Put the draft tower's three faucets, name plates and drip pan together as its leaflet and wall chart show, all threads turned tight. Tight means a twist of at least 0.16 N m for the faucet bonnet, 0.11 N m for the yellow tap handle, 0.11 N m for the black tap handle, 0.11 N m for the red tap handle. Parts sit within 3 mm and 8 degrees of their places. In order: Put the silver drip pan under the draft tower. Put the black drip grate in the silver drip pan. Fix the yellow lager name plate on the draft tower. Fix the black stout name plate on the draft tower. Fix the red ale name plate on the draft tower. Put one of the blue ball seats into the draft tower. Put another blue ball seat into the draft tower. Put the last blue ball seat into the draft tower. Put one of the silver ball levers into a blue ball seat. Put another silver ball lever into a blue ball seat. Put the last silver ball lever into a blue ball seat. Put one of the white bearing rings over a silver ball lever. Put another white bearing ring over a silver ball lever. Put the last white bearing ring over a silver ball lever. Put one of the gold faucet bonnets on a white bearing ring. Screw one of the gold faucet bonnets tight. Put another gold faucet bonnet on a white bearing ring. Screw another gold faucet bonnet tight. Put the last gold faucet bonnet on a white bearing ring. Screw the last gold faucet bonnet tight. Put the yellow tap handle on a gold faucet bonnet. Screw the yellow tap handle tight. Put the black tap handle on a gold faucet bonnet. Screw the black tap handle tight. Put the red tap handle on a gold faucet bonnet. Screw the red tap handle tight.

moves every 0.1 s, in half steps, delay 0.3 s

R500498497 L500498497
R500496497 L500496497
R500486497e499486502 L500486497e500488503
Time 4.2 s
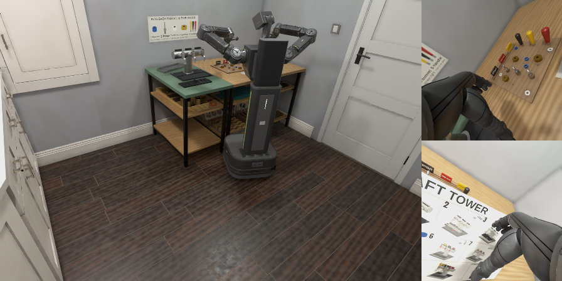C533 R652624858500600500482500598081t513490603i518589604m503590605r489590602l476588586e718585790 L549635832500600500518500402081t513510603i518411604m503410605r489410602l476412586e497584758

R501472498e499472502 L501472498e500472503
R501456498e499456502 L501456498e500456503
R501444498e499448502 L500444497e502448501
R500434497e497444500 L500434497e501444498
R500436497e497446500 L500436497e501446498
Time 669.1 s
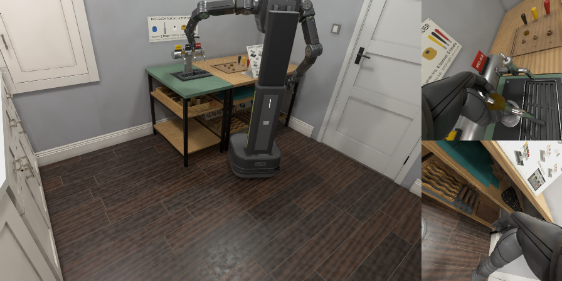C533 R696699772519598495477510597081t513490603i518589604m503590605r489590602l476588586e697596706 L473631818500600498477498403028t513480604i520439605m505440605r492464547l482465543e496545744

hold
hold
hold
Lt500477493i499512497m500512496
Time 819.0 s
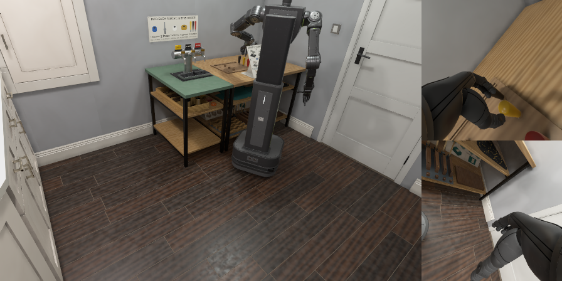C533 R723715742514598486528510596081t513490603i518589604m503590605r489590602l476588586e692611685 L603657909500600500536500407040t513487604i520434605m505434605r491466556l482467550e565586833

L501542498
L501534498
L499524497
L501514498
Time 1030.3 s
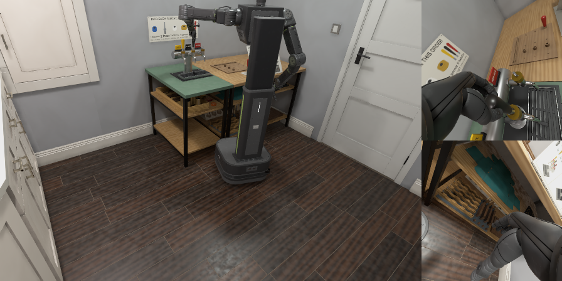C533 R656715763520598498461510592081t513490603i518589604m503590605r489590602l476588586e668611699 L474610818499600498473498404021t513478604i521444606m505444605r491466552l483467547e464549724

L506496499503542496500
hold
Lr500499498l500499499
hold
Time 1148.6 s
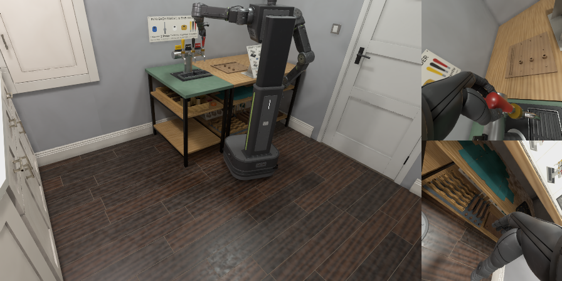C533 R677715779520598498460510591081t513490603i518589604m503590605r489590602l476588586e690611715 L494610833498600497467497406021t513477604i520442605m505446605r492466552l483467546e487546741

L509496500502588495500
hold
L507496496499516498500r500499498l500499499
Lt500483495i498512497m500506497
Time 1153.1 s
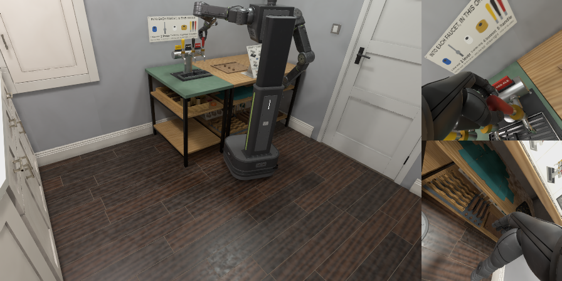C533 R677715779520598498460510591081t513490603i518589604m503590605r489590602l476588586e690611715 L495609833500600499570500429024t513482605i520445605m505445605r491467555l482467550e489545747

L498498501504620498500r500500498l501500498
L499498503504622498500r500500498
L501498502504630498500r500500498l500500498
L504498503503638496500
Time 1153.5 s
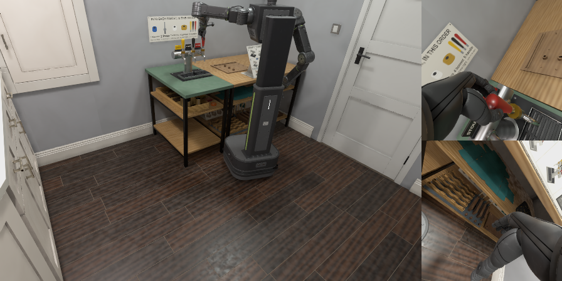C533 R677715779520598498460510591081t513490603i518589604m503590605r489590602l476588586e690611715 L495610833500600497508497400022t514478604i520444605m505445605r491467552l482467547e486545740

L505498502503642496500r500499498l500500498e542528602
L507498501502628495500
L507496501503584496500
L506496499501542497500i499512497r500499498l500499499
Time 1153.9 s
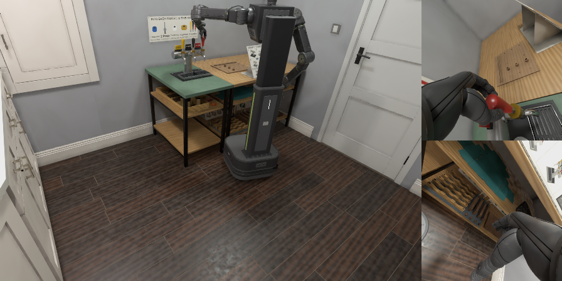C533 R677715779520598498460510591081t513490603i518589604m503590605r489590602l476588586e690611715 L494610833498600498439497421022t514479604i520444605m505445605r492467550l482467545e488550746

hold
hold
hold
L504498498
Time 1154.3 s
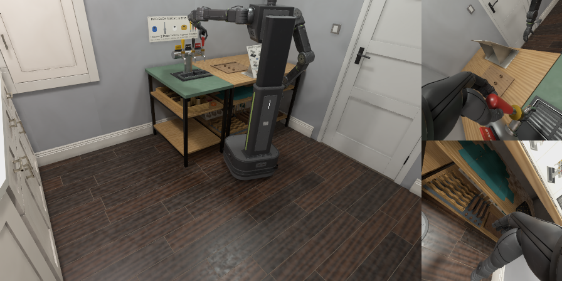C533 R677715779520598498460510591081t513490603i518589604m503590605r489590602l476588586e690611715 L495609834500600500406500466021t514478604i520444605m505445605r492465548l482466543e495553760

hold
Lt500486496i499507498m500506498r500499500l500499500
Lt500498500i500501500m500501500r500499500l500499500
Lt500501500i500499500m500499500r500501500l500501500
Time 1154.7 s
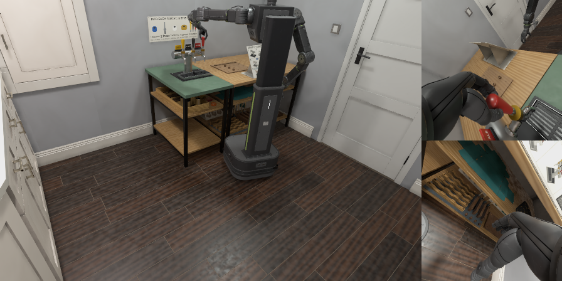C533 R677715779520598498460510591081t513490603i518589604m503590605r489590602l476588586e690611715 L495609834500600500406500467021t514478604i521444606m505445605r492465547l482466543e495553760

Lt500501500i500499500m500499500r500501500l500501500
Lt500501500i500498500m500498500
Lt500502500i500497500m500497500
Lt500506500i500493500m500493500r500500502l501500501
Lt499505500i499494500r500500503l501501504
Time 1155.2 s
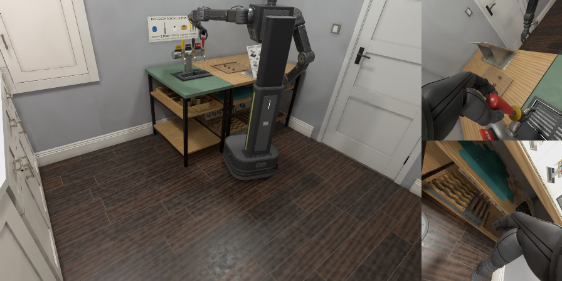C533 R677715779520598498460510591081t513490603i518589604m503590605r489590602l476588586e690611715 L495609834500600500406500467026t514481605i521442606m505443605r492465547l481466543e495553760

Lt499503500r500501503
Li499499500r500501505
L502498499500482500500
L500498500500440500500r500499503l500500501
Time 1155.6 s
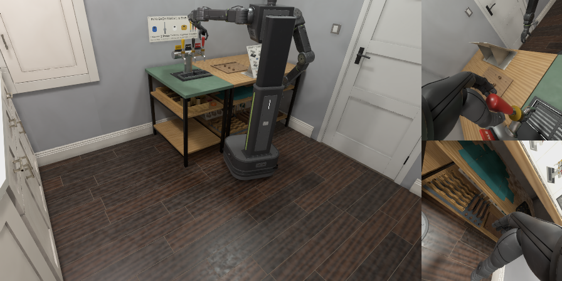C533 R677715779520598498460510591081t513490603i518589604m503590605r489590602l476588586e690611715 L495609834500600500406500467037t513486605i520435606m505436605r492466550l482467546e495553760

L499498498501398502500r500500502l500500501
L498498496501370502500l500500501e455468395
L500496496503364501500l500500501
L505494497504370500500l500500501
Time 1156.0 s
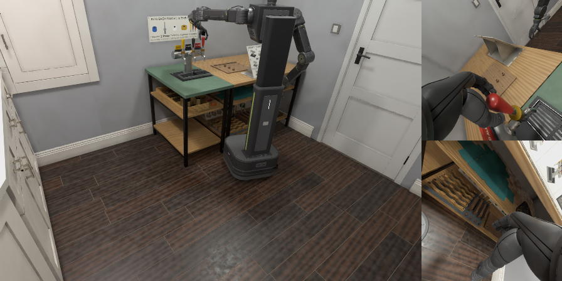C533 R677715779520598498460510591081t513490603i518589604m503590605r489590602l476588586e690611715 L495610834499600499413499450038t513486605i520435606m505436605r492466554l482467547e493553757

L508496498505378497500l500500502
L509496500506382499500
L507496501506382499500
L504494503505376502500
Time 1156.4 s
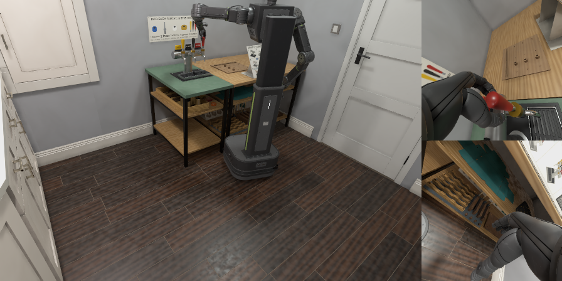C533 R677715779520598498460510591081t513490603i518589604m503590605r489590602l476588586e690611716 L494610833498600497473497404038t513486605i520435606m505436605r492467555l482467549e487547742

L501494502504368503500
L501494502505386504500
L501496502505426504500
L502498499502466504500
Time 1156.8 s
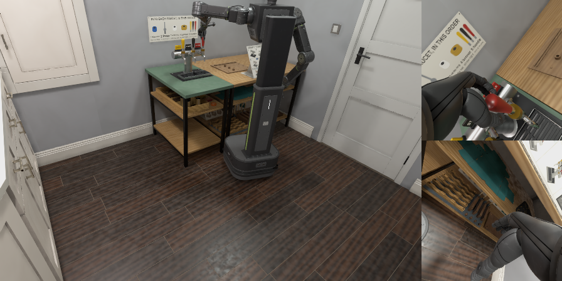C533 R677715779520598498460510591081t513490603i518589604m503590605r489590602l476588586e690611716 L495610833501600498542498409038t513486605i520435606m505436605r492467555l482467550e487544741

L501498497
hold
hold
L501498497t500497500i500505500m500503500
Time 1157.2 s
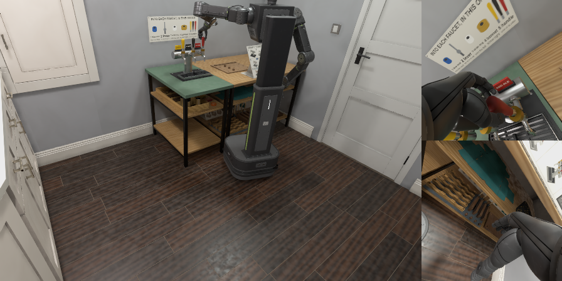C533 R677715779520598498460510591081t513490603i518589604m503590605r489590602l476588586e690611716 L494609834500600500575500434038t513486605i520435606m505436605r492467555l482467550e489545748

Lt500495500i500507500m500505500
L502500495t500495500i500507500m500505500
Lt500495500i500507500m500505500
Lt500496500i500507500m500505500
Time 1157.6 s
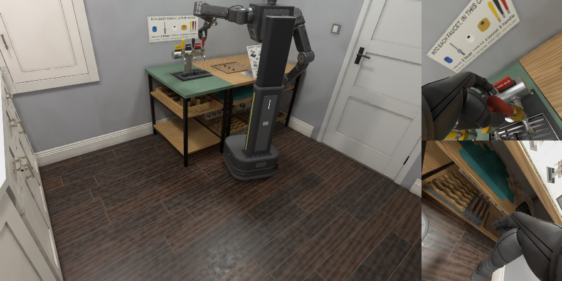C533 R677715779520598498460510591081t513490603i518589604m503590605r489590602l476588586e690611716 L494609834500600500575500434032t513484605i520439606m505438605r492467555l482467550e489545748

L501498497500508500500t500501500i500502499m500505500
L502498499500546500500m500505500
L504498500499590498500t500498500i500503499m500501500
Re502500499 L504500498499618498500t500488498i499508499m500502499l500500499e484498447
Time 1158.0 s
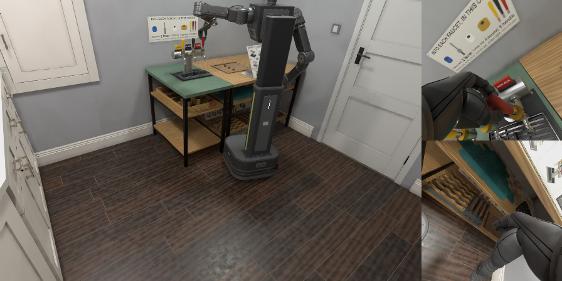C533 R677715779520598498460510591081t513490603i518589604m503590605r489590602l476588586e690611716 L494609833499600500575500433025t513482605i520444606m505444605r492467555l482467550e489545748

L504498498500626500500t501479494i499511497m500505497r500500498l501500498
L502496499502624499500t502475492i498515496m500509496
L501496502504620498500i498515495r500500497l501499498
L499496503504622498500i497516495l501500498
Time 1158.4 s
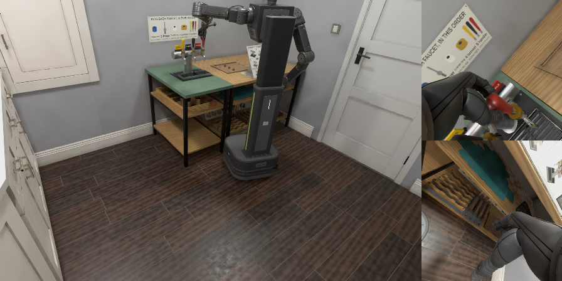C533 R677715779520598498460510591081t513490603i518589604m503590605r490590602l476588586e690611716 L495610833500600498535498406023t513481605i520445606m505446605r492467555l482467550e487545742

L501496502504630498500m499509496r500500498l500500498
L503496501503638496500r500500498l500500498
L504496500503642496500
L507496501503626494500r500500498l500500498
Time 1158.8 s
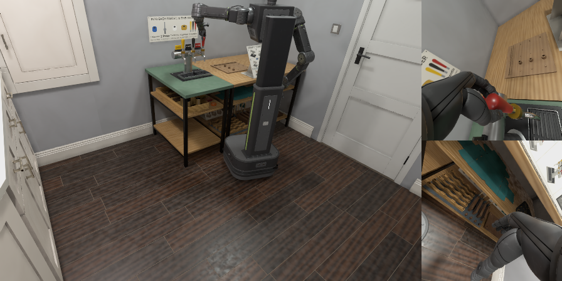C533 R677715779520598498460510591081t513490603i518589604m503590605r489590602l476588586e690611716 L494610833498600497456497410021t512479604i521445606m505446605r492467552l483467547e487548743

L509496500502584495500
L508496498501542497500e523504544
Lr500499498l500499499e509494518
Lt503480494m500507497
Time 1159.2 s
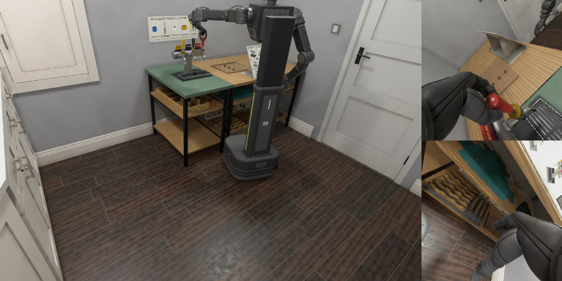C533 R677715779520598498460510591081t513490603i518589604m503590605r489590602l476588586e690611715 L494610834499600500410499457021t512479604i521445606m505447605r492467550l482467545e492553755

Lt502485496i498513496m500505498
L504496498r499499499l500499499
hold
Lr499499499
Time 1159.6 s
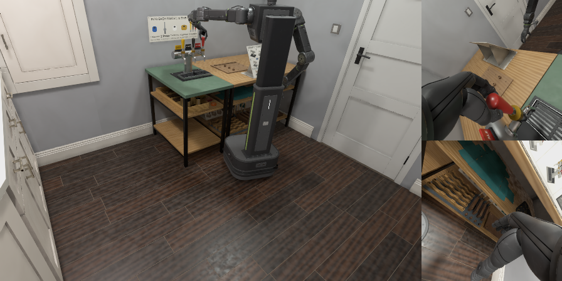C533 R677715779520598498460510591081t513490603i518589604m503590605r489590602l476588586e690611715 L495610834500600500406500467021t513479604i521444606m505447605r492466548l482466544e495553760

hold
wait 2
L503494496
hold
hold
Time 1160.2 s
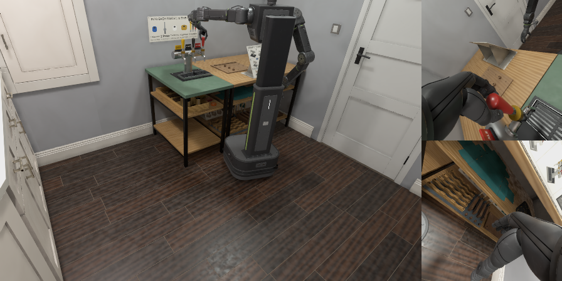C533 R677715779520598498460510591081t513490603i518589604m503590605r489590602l476588586e690611715 L495610834500600500406500467021t513480604i521445606m505447605r491465547l482465543e495553760

Lt502486497i497511497m500504499r500499500
Lt501494499i499505499m500502500
Lt500501500i501500500m500499500r500501500
Li501499500r500501500
Lt500501500i500498500m500498500
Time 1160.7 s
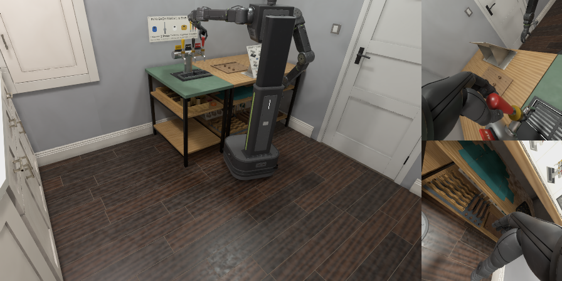C533 R677715779520598498460510591081t513490603i518589604m503590605r489590602l476588586e690611715 L495610834500600500406500467021t513480605i521445606m505447605r491465547l482465543e495553760

L502498499t500502500i499498500m500497500
Lt500504500i500495500m500495500
Lt500506500i499492499m500492500r500500503l501502502
Lt500503500i499494499r500501503l500502504
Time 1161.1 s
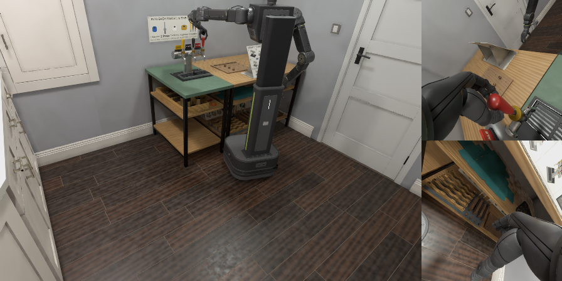C533 R677715779520598498460510591081t513490603i518589604m503590605r489590602l476588586e690611715 L495609834500600500406500467025t513482605i522443606m505445605r491465547l482465543e495553760

Li499497499r500501506l500501503
L503498496500498500500t500499500l500500502
L501498497500462500500i500501500r500500502l500499503
L499498498500418500500r500500502
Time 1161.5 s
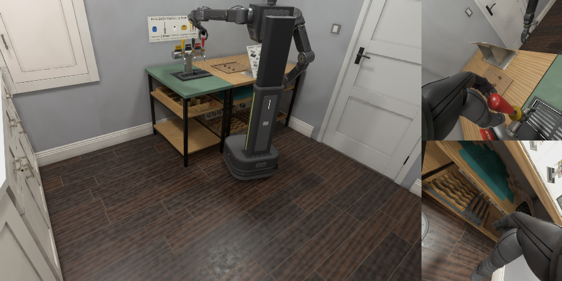C533 R677715779520598498460510591081t513490603i518589604m503590605r489590602l476588586e690611715 L495609834500600500406500467037t513486605i520436606m505438605r491466549l482467545e495553760

L498498496501380502500e451474397
L500496496501364502500r500500502
L503496496504366500500
L506496499505374497500
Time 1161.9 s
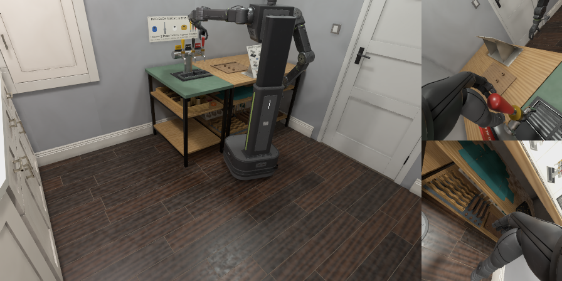C533 R677715779520598498460510591081t513490603i518589604m503590605r489590602l476588586e690611715 L494610834499600499413499450037t513486605i520436605m505436605r492467553l482466548e492553755

L509496500505382497500
L507496501504382500500
L505496502505378502500
L502494504505370502500
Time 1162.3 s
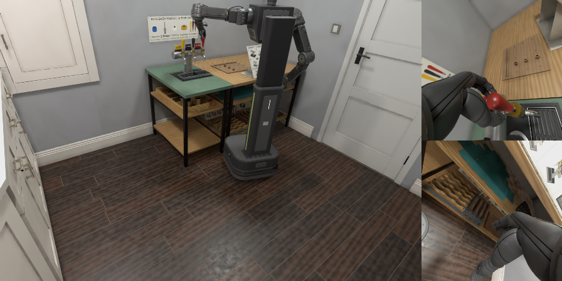C533 R677715779520598498460510591081t513490603i518589604m503590605r489590602l476588586e690611715 L494610833499600497481497402037t513486605i520436605m505436605r492467555l482466549e487545740

L502494504506372503500
L501494502505406504500
L503496501502448504500
hold
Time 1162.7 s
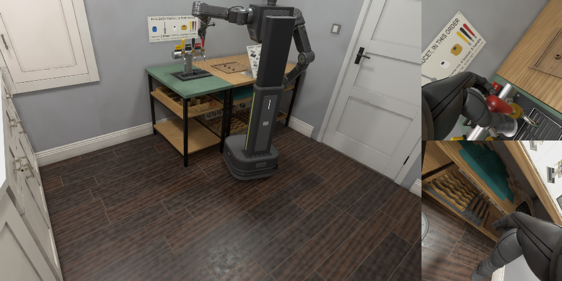C533 R677715779520598498460510591081t513490603i518589604m503590605r489590602l476588586e690611715 L494610833501600498551498414037t513486605i520436605m505436605r492467555l482466549e488544744

L501498497
hold
hold
hold
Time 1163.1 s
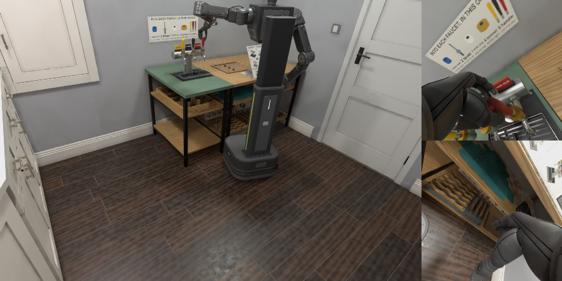C533 R677715779520598498460510591081t513490603i518589604m503590605r489590602l476588586e690611715 L495609834500600500575500434037t513486605i520436605m505436605r492467555l482466549e489544748

hold
L502500499
hold
hold
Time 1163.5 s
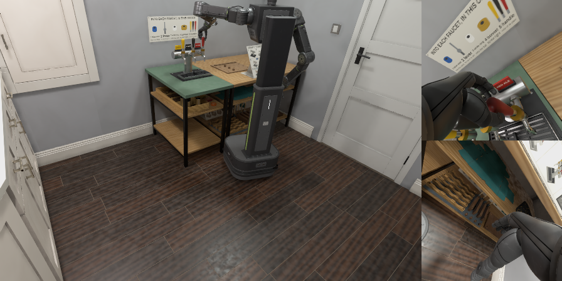C533 R677715779520598498460510591081t513490603i518589604m503590605r489590602l476588586e690611715 L494609834500600500575500434037t513486605i520436605m505436605r492467555l482466549e489544749

hold
L501498493t500496500i500503500m501502500l501501501
L500498491t500494500i500506500m501505500
L500498491
L501498493t500495500i500506500m500505500
Lt500495500i500506500m500505500
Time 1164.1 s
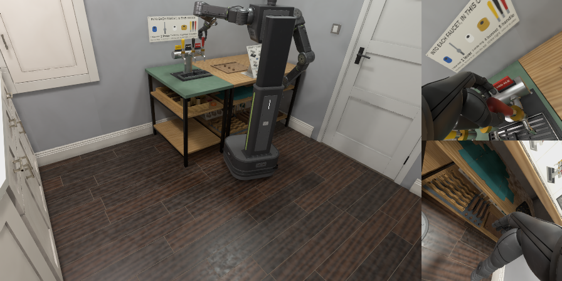C533 R677715779520598498460510591081t513490603i518589604m503590605r490590602l476588586e690611715 L494610834500600500575500434036t513485605i520437605m505437605r492467555l482466549e489544749

L501498497500508500500t500499500i500506500m500505500
L502498499500546500500t500494498i499503499m500502499
L502500499500590500500t501484496i499505498m499505498r500499498l500500498
L504500498500618500500t502476492i498509497m499507497r500500497
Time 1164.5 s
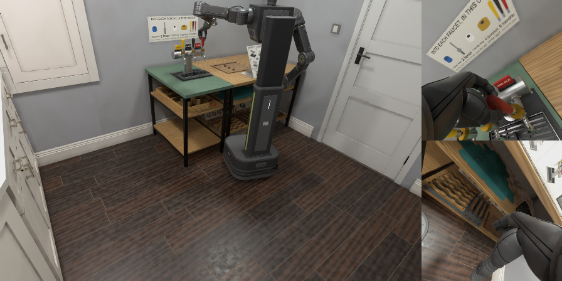C533 R677715779520598498460510591081t513490603i518589604m503590605r489590602l476588586e690611715 L494609833500600500575500434025t513480605i520443606m506442605r492467555l482467550e489544748

L504500498500626500500t501476492i498511496m499509496
L501498502502624499500i498512496m500510496r500500498l501500498
L500498504502620499500i499513496r500500498
L500498504504622498500r500500498l501500498e506520524
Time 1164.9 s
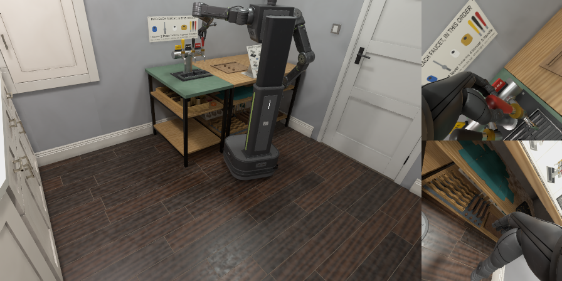C533 R677715779520598498460510591081t513490603i518589604m503590605r489590602l476588586e690611715 L495610833500600498543498410022t514478605i520444605m505443605r492466554l482467548e487545741

L503498505503630496500r500500498l500500498
L505498504503638496500
L505498504502642495500t500477492i497511497r500500498l500500498
L507496501503626494500
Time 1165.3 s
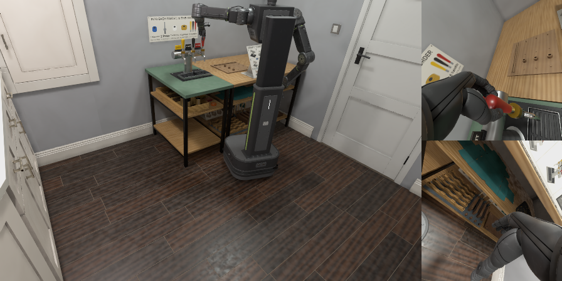C533 R677715779520598498460510591081t513490603i518589604m503590605r489590602l476588586e690611715 L494610833498600497465497406021t514478604i521445605m505443604r492467551l483467546e487548743

L509496500502584495500
Lr500499499l500499499
L505498497500514500500
hold
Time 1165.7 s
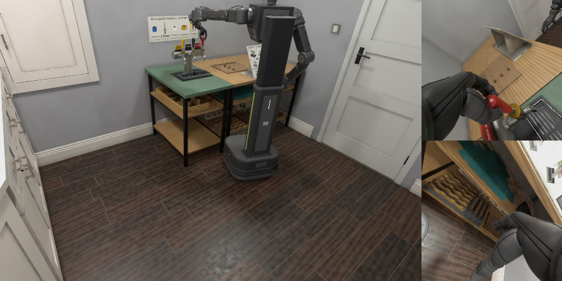C533 R677715779520598498460510591081t513490603i518589604m503590605r490590602l476588586e690611715 L494610834499600499413498450021t513478604i520444605m505443605r492467549l482467544e492553755

hold
Lt500481494i499511497m500509497r500499499l500499500
Lt500492498i500505499m500504499
Lt500501500i500499500m500499500r500501500l500501500
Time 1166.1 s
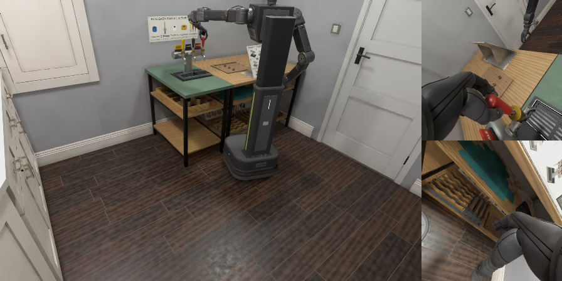C533 R677715779520598498460510591081t513490603i518589604m503590605r489590602l476588586e690611715 L495610834500600500406500467021t513477604i520444606m505443605r492466548l482466543e495554760

Lt500501500r500501501l500501500
Lt500501500i499498500m500498500
Lt500502500i499498500m500498500
Lt500504500i500495500m500496500
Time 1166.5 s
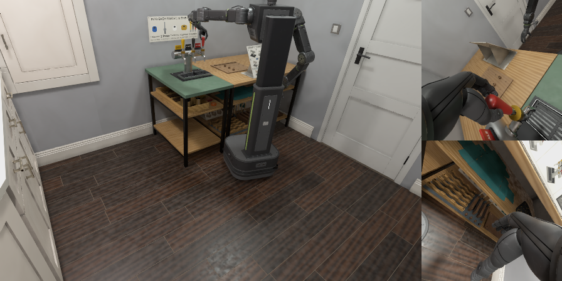C533 R677715779520598498460510591081t513490603i518589604m503590605r489590602l476588586e690611715 L495610834500600500406500467024t513479605i520443606m505442605r492466548l482466543e495554760

Lt500506500i500494500m500494500r500500503l501501502
Lm500496500r500501503l501501504
Lm500499500r500501503
L501498497500496500500t500501500r499499503
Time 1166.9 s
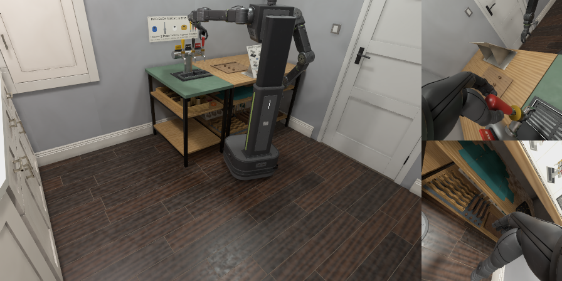C533 R677715779520598498460510591081t513490603i518589604m503590605r489590602l476588586e690611715 L495610834500600500406500467033t513483605i520438606m505437605r492466549l482466544e495554760

L501498497500462500500r500499503l500500501e478486466
L499498498501418502500r500499503l500500501
L498498496501382502500r500500502l500500501
L500496496501364502500l500500501
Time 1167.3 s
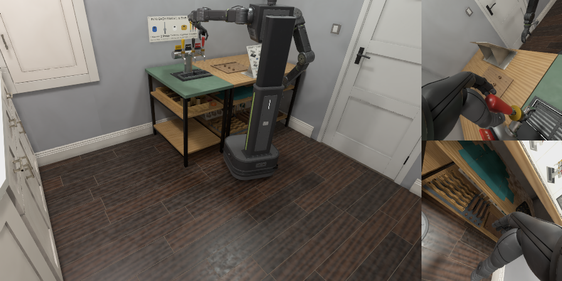C533 R677715779520598498460510591081t513490603i518589604m503590605r489590602l476588586e690611715 L495610834500600500406500465037t513486605i520436606m505436605r492466553l482467547e495554760

L503496496504366498500l500500502e476460423
L506496499505374497500
L509496500505382497500
L509496500504382500500e498484492
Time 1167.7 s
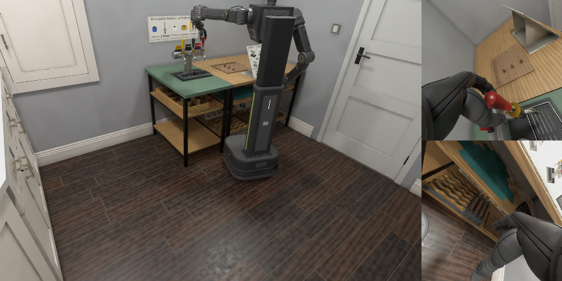C533 R677715779520598498460510591081t513490603i518589604m503590605r489590602l476588586e690611715 L494610834498600497447496415038t513486605i520435606m505436605r492466555l482467548e488550746

L505494502505378502500e503496510
L501494502504370503500
L501494502505372504500
L501494502505406504500
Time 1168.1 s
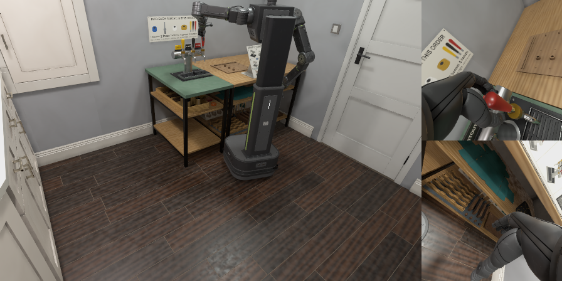C533 R677715779520598498460510591081t513490603i518589604m503590605r489590602l476588586e690611715 L495610833501600497524497403038t513486605i520435606m505436605r492466555l482467550e487544741

L503496501503448505500
hold
hold
hold
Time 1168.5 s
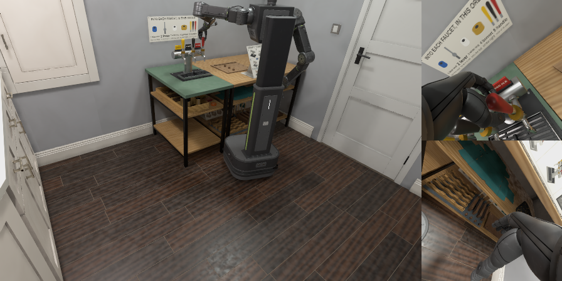C533 R677715779520598498460510591081t513490603i518589604m503590605r489590602l476588586e690611715 L494610834501600500572499431038t513486605i520435606m505436605r492466555l482467550e489545747

L501498497500500500500
hold
Lt500497500i500504500m500503500
L500498500t500495500i500506500m500505500
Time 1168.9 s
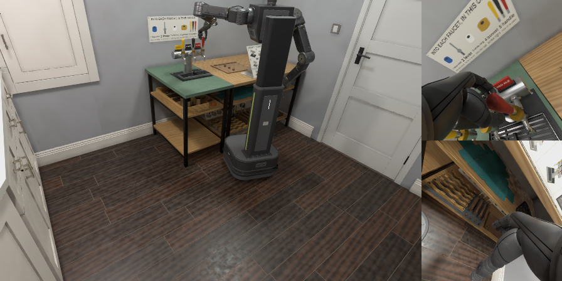C533 R677715779520598498460510591081t513490603i518589604m503590605r489590602l476588586e690611715 L494610834499600500575500434038t513486605i520435606m505436605r492466555l482467550e489545749

L499498503t500495500i500506500m500505500
Lt500495500i500507500m500505500
Lt500496500i500507500m500505500
Lt499500500i500503499m500505500
L501498497500508500500i500501499m500505500
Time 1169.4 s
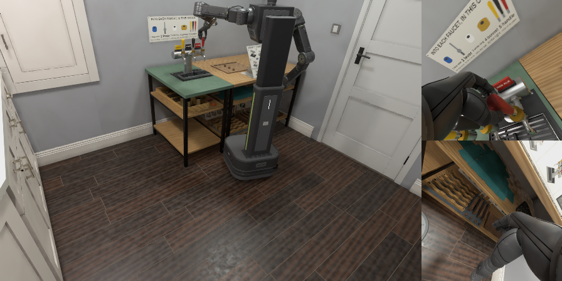C533 R677715779520598498460510591081t513490603i518589604m503590605r489590602l476588586e690611715 L494610834500600500575500434028t513481605i520441606m505441605r492466555l482467550e489545749

L503500496500546500500m500505500
L504500495499590498500t500494499i500503499m500501499e483500450
L503500494499618498500t501485497i499507499m500504498r500500499l500500499
L503498494502626499500t502477493i499511497m500506496r500500497l501500498
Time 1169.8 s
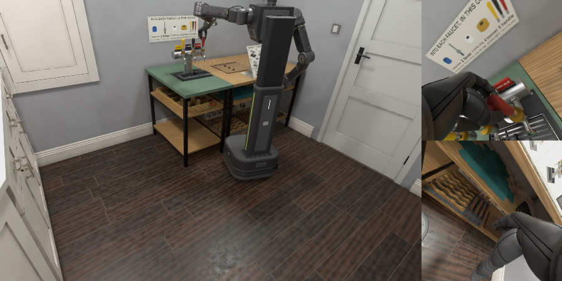C533 R677715779520598498460510591081t513490603i518589604m503590605r489590602l476588586e690611715 L494610835500600500573500432025t512483605i520444605m505446606r492466555l482467550e489545749

L502498495502624499500t502477493i498514496m500508496
L501496497504620498500i498516495m500509496l501500498
L502496499504622498500r500500498l500500498
L502496499504630498500r500500498
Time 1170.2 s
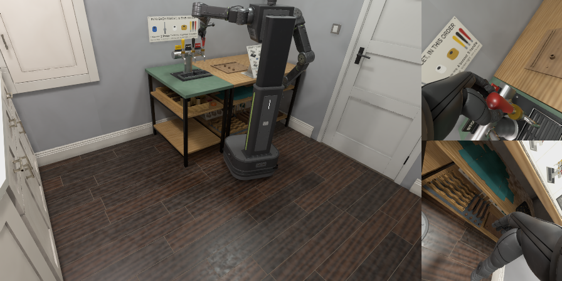C533 R677715779520598498460510591081t513490603i518589604m503590605r489590602l476588586e690611715 L495610833500600497508497400020t512478604i521443606m505448604r492466553l483467548e487546740

L504496500503638496500m500508497r500500498l500500498
L504496500503642496500e542530607
L506496499504626495500t503478493r500500498l500499498
L506496499503584496500
